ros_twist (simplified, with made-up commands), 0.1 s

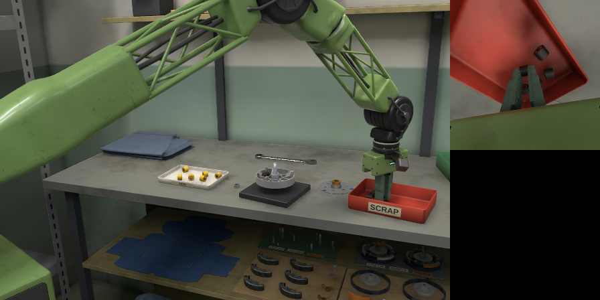R 1014 -266 10, 0 0 -100, -93 37 0, 13. Base. Camera -60 -734 511, 69 66 -30, 68 -73 -4

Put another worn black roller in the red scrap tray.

twist: {linear: {x: 0.000, y: 0.000, z: 0.000}, angular: {x: 0.00, y: 0.00, z: 0.00}}
gripper: {position: 0.028}
cmd_vel: {linear: {x: 0.000, y: 0.000}, angular: {z: 0.00}}
